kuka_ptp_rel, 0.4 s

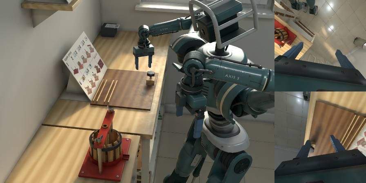R joints 78 134 -92 115 -86 78 -108, 123 -577 205, 0 2 -100, 100 -3 0, 66. L joints -3 128 30 109 134 -98 33, 334 319 480, 0 0 -100, 0 100 0, 110. Torso joints 462. Base. Camera 819 1122 1158, -31 -80 -52, -93 36 1

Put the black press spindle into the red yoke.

R: PTP_REL {A1 3.99, A2 0.69, A3 -9.58, A4 -18.65, A5 0.10, A6 -4.75, A7 -20.81}
